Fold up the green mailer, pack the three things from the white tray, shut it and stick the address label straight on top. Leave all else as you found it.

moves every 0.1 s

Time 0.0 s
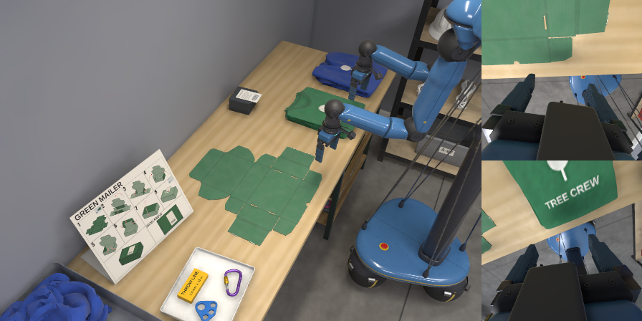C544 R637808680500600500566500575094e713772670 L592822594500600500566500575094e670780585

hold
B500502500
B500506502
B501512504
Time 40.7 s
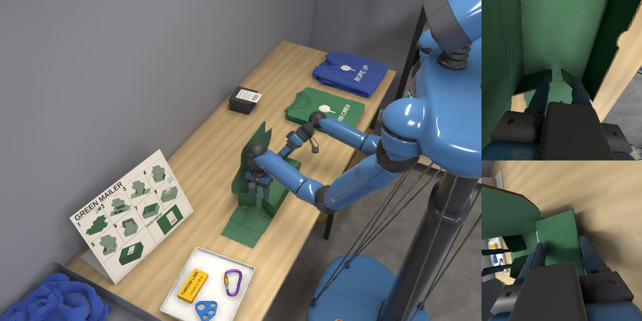C544 R546843610436573478538556574065e650799578 L524843554510599495588489454042e578789504

R491494485510500494500
R490496484515500492483
R491499484518500491500
R492501487518500491500
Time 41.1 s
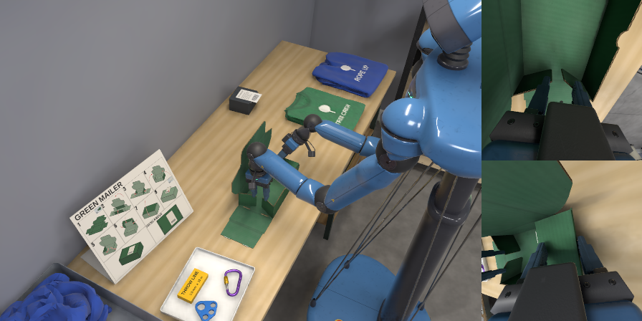C544 R543841603445583494543535583051e649799576 L524843554510599495588489454042e578789504

R495501492512500494500
hold
hold
hold
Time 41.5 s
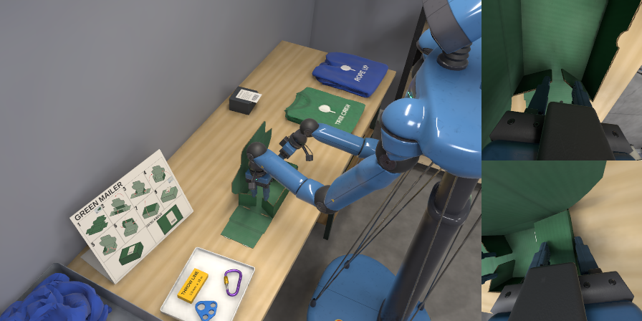C544 R542841601449586503545523586048e647799575 L524843554510599495588489454042e578789504

hold
hold
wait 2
R500500499
hold
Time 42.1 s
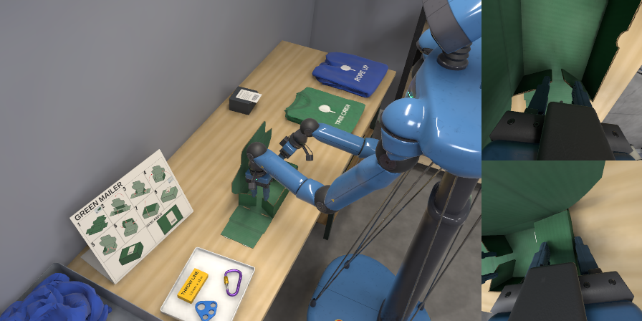C544 R542841601449586503545524586048e648799575 L524843554510599495588489454042e578789504

hold
hold
R498502497502500498500
R498504496503500498496
R499511497504500498500
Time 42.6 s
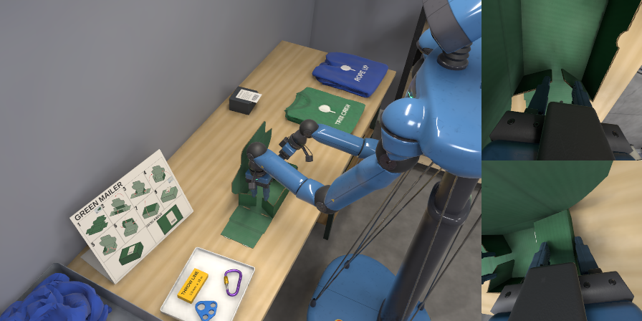C544 R542842600450586505545521587048e647799575 L524843554510599495588489454042e578789504

R499519499505500497500
R499521500509500494500
R499520500514500492500
R500520502516500492500
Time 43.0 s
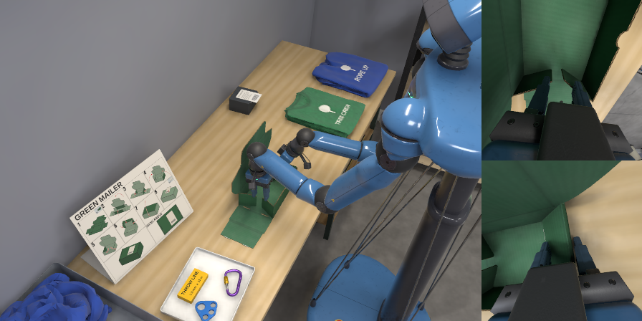C544 R542850600457589518546505589044e645798574 L524843554510599495588489454042e578789504

R501519506515500492488
R503511508509500495500
R503504508503500498490
R504502508501500499484
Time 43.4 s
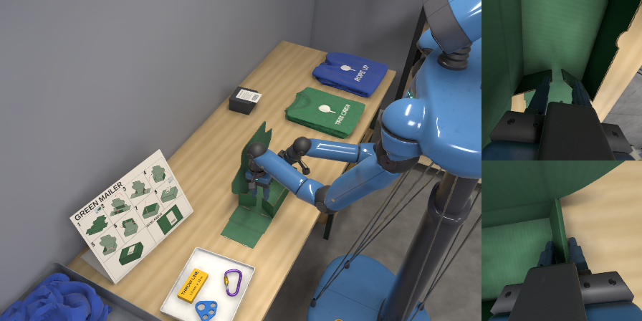C544 R543854602463588530546489588029e643798574 L524843554510599495588489454042e578789504

R502500507
R501500505
hold
hold
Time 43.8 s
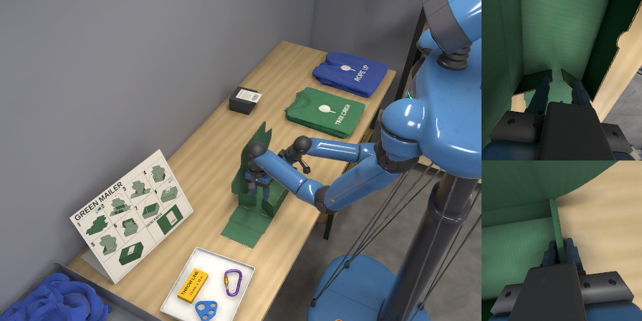C544 R543854603463588529545490589018e644798574 L524843554510599495588489454042e578789504

hold
hold
hold
hold
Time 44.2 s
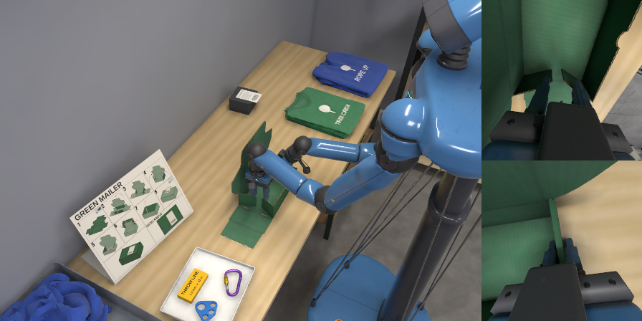C544 R544854603463588529545489589018e644798574 L524843554510599495588489454042e578789504

hold
hold
hold
hold
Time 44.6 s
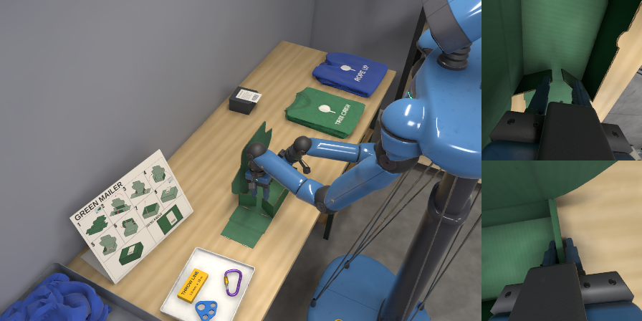C544 R544854603463588530545489589018e644798574 L524843554510599495588489454042e578789504

hold
R500503503
R500504503
hold
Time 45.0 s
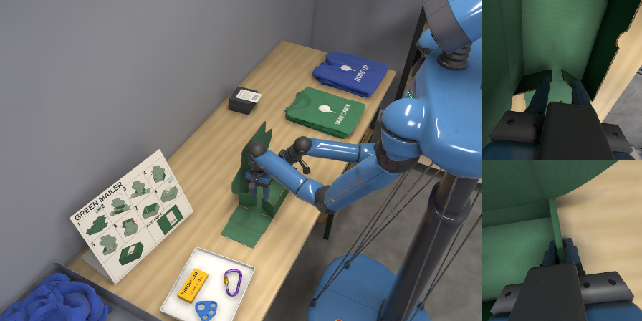C544 R544855603463588530545489589018e644798574 L524843554510599495588489454042e578789504

R499501501500500500500 L499501501
hold
hold
hold
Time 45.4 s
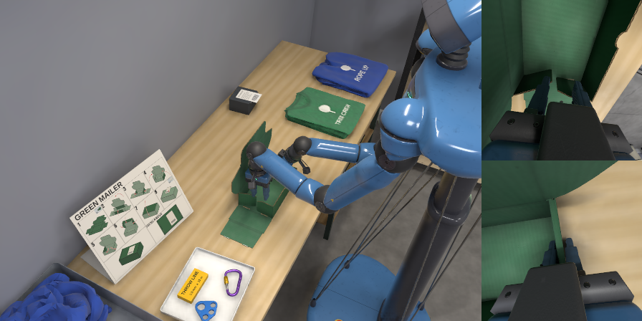C544 R543855603462588529545490589017e644798574 L524843554510599495588489454043e578789504

hold
hold
R500503501 L499505497
R501505502501501500500 L499508495
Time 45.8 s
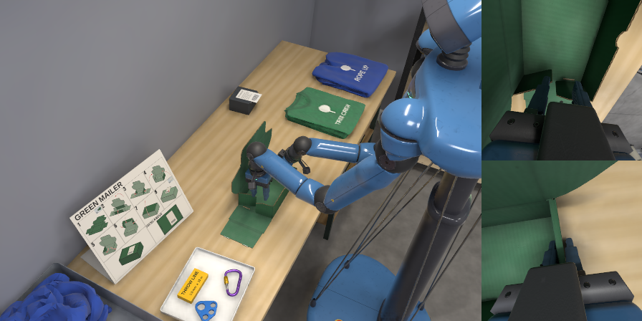C544 R543855603462588529545490589017e644798574 L524843554509599495588489454043e578790504

R501509502 L499508496
R501512503
R501513503
R502514504 L500507500
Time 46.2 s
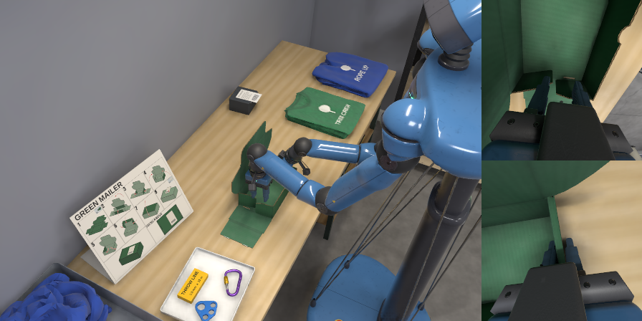C544 R543856603462588530546490588018e644798574 L524844552508600495588490454043e578790503

R502516504
R502517504
R501518504
R501518504501500499508
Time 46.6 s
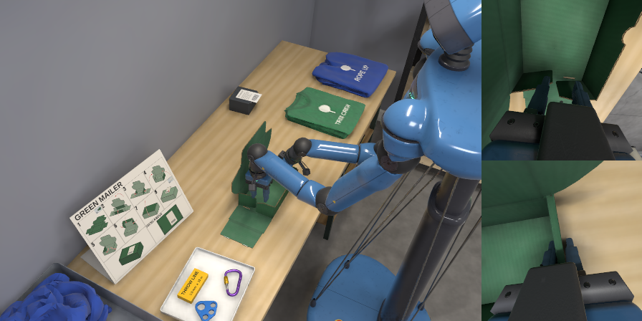C544 R544857603462588529546490588018e643798574 L524844552508600496588491454043e578790503

R501518504
R500518503
hold
R499518502
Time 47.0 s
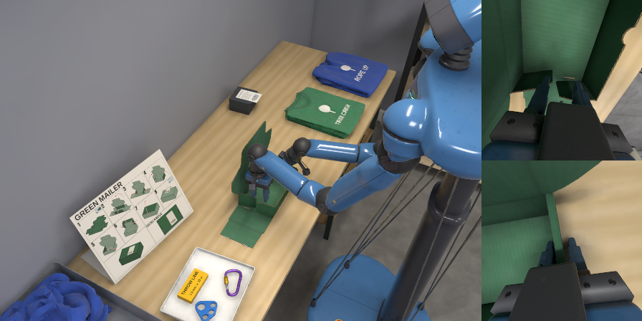C544 R544858603464589529546490588026e643798574 L524844552508600495588491454043e578790503

hold
hold
hold
L498496500499500498533
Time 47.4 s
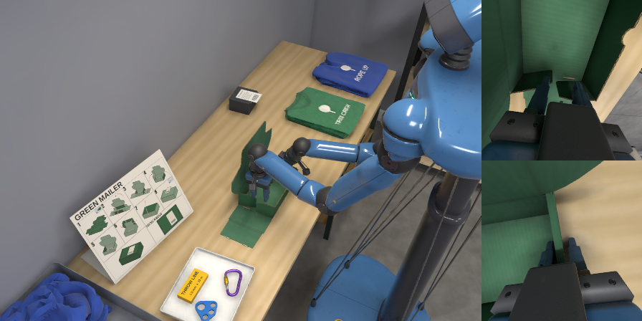C544 R544858603464589528546490588026e642798574 L524844553508600495588491454043e578790503

L495487498
L487487496503500504500
L483493493505500509500
R498516502 L487501492503500506500
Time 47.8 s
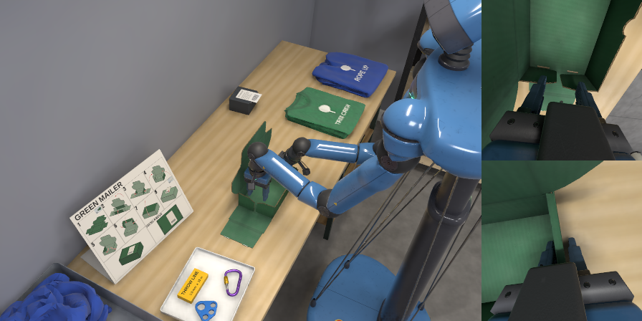C544 R544858603465589528545490589026e643798574 L521839550501600499589498454063e580791500

L492507495
L495511498
L497512500500500500492
L498511501
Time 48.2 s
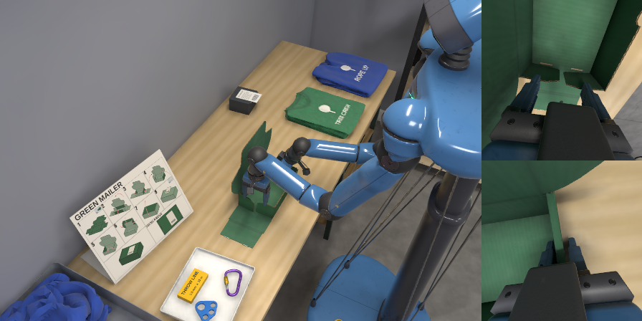C544 R544858603465589528545490589026e643798574 L519842548500600500589500454076e581792499

L498510501500500499484
L498512501
L497510502500500500500
hold
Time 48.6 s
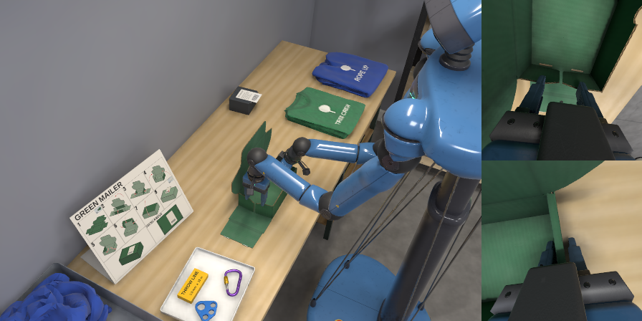C544 R544858603464589528545491589026e642798574 L519843548500600500589500454059e580792499

L498510501
hold
hold
R497509503
R496501504503501502491
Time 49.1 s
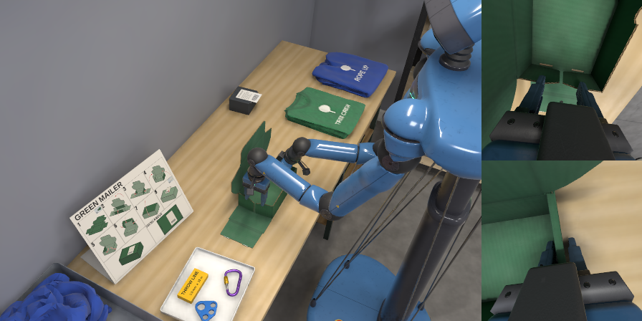C544 R544857603465589528545490589026e642798574 L519843548500600500589501454059e580792499

R496496504
R496494503
R496495502
R498497502
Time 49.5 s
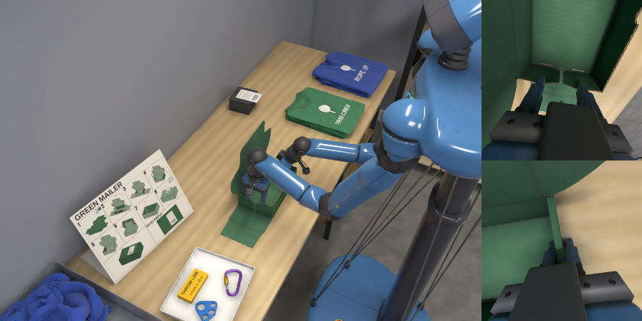C544 R543855603463588530546489588018e643798574 L519843548500600500589500454059e581792499

hold
R499501503 L499510501
R499503503
R499506503
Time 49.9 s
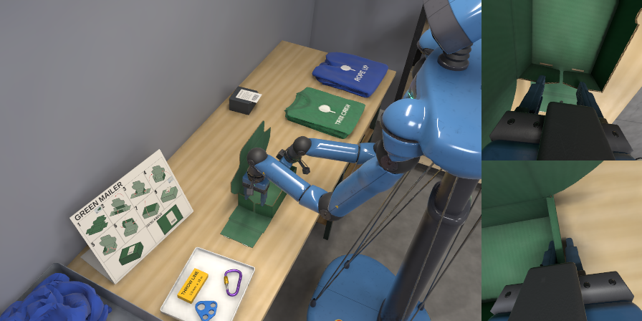C544 R543855604463588530546489588018e643798574 L519843548500600500589500454059e581792499

R499508503
R500510504
R500512505
R501514505
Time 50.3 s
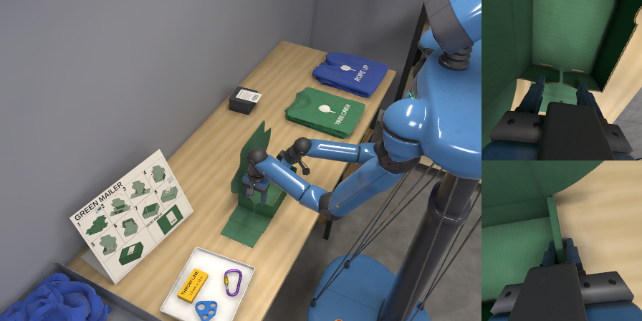C544 R543856604462588530546490588018e643798574 L519843548500600501589501454059e580792499

R501515505
R501517505
R501517506
R501518505501500499508
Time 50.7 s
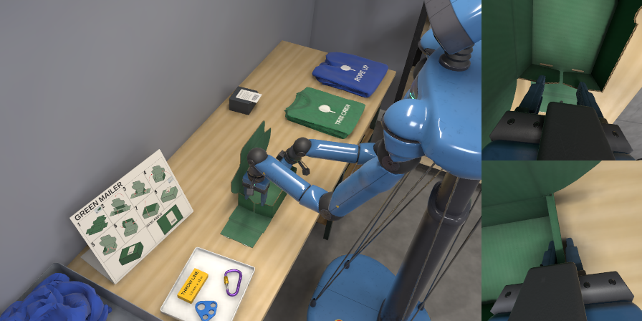C544 R543857604462588529546490588018e643798574 L519843548500600501589501454059e580792499

R500518505
R500518504
R499518503
R499518502
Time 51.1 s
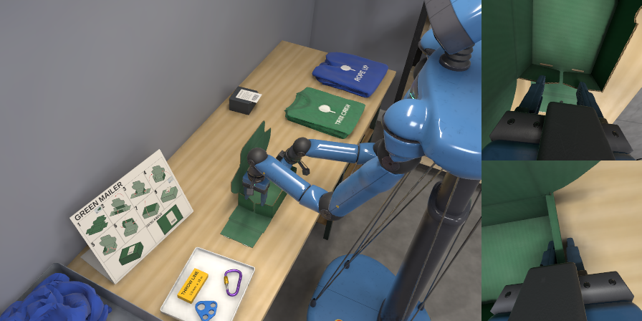C544 R543857604463588529546490588027e642798574 L519843548499600501589501454059e580792499

R498517502
hold
hold
R497514504502500501485
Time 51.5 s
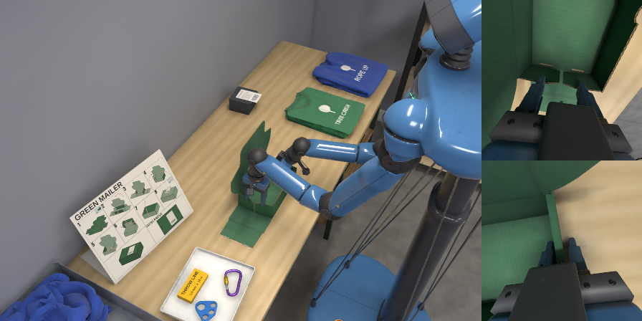C544 R544858604464589529546490588026e642798574 L519843548499600501589501454059e580792499

R497511505
R497508506
R497506506502500502500
R497504505
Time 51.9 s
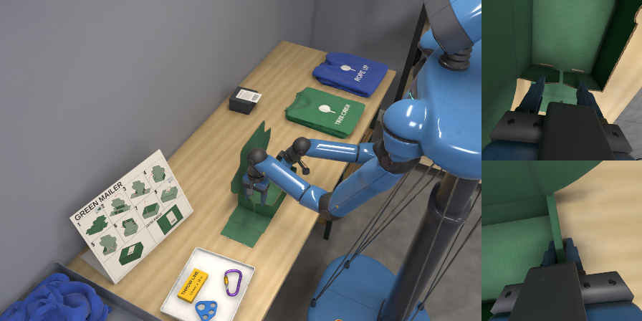C544 R543857604464589528546491588017e642798574 L519843548500600501589501454059e580792499

R498502505
R499501505
hold
hold
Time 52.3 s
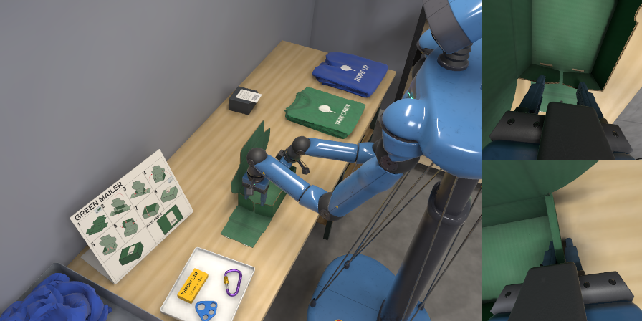C544 R543857604463589528546491588016e643798574 L519843548500600501589501454060e581792499

hold
R500504505
R500506505503499500510
R500507505504499500500
R501510506
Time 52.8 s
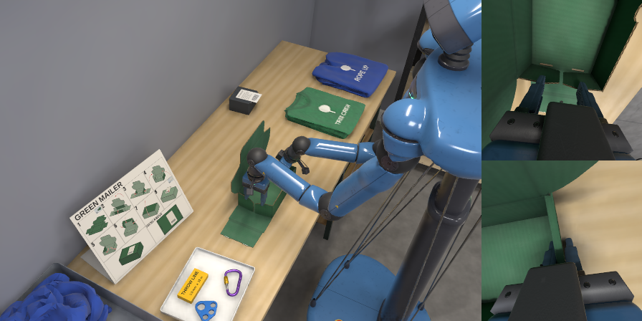C544 R543857604463589527546492588016e642798575 L519843548500600501589501454060e580792499

R501512506
R501515506
R501516505502499500490
R501517505
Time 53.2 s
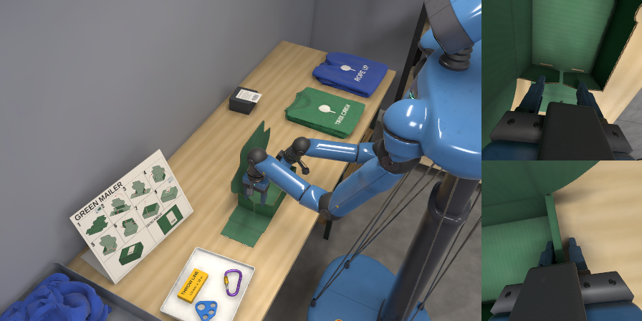C544 R543857604463588529546490588027e642798574 L519843548500600501589501454060e580792499

hold
R500518504
R500518503
R500517504503501500507
hold
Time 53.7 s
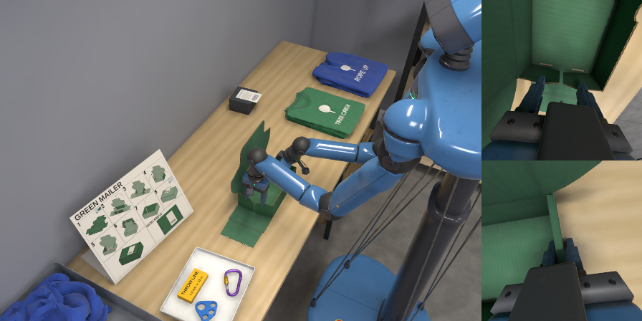C544 R543857604463589528545491589019e642798575 L519843548499600501589501454060e580792499

hold
hold
hold
hold
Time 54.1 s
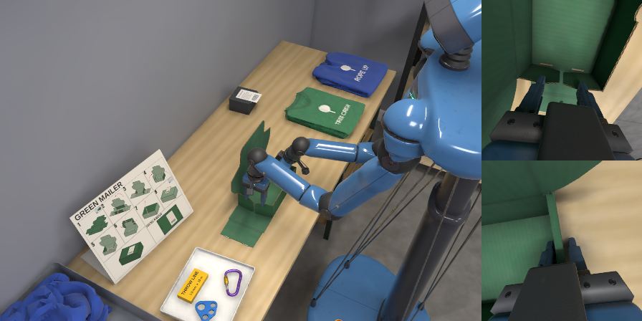C544 R543858604464589528545490589026e641798575 L519843548499600501589501454060e580792499

hold
R499513503502501502488
R499510503
R499507503
R500505504
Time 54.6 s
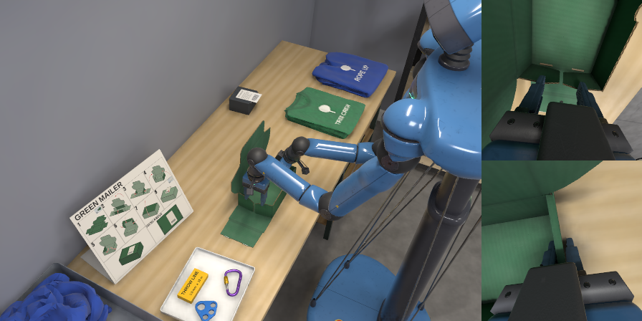C544 R543857604464589528545490589018e642798574 L519843548500600501589501454059e580792499

hold
hold
R499507504
R498510504 L498510500
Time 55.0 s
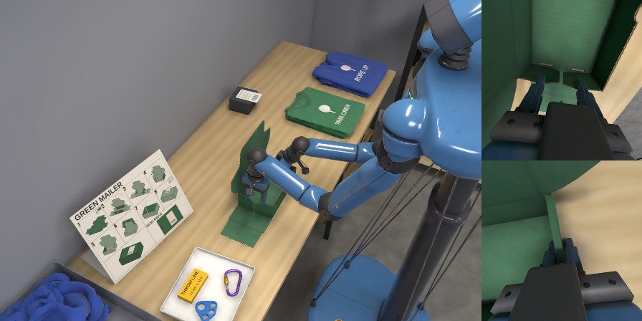C544 R543857604464589528546490588018e642798574 L519843548500600501589501454060e580792499

R498512504
R498515505
R498517505
R497519506 L498510501
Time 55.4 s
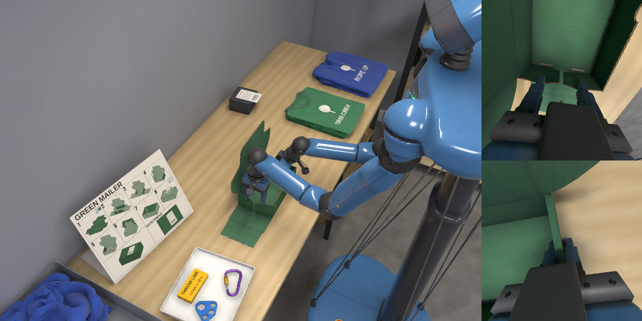C544 R543857604464589528546491588018e641798575 L519843548500600501589501454060e580792499

R497520506503499501500
R497522506 L497510501
R497523506
R496523506
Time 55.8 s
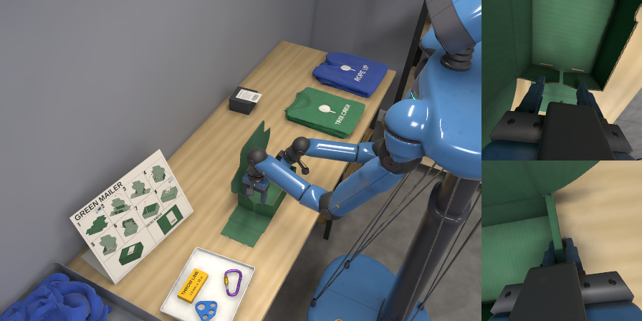C544 R543857604463589528546491588018e641798575 L519843548499600501589501454060e580791499

L497510502
R496504503500500499500 L495504503
hold
L496504502500500500500
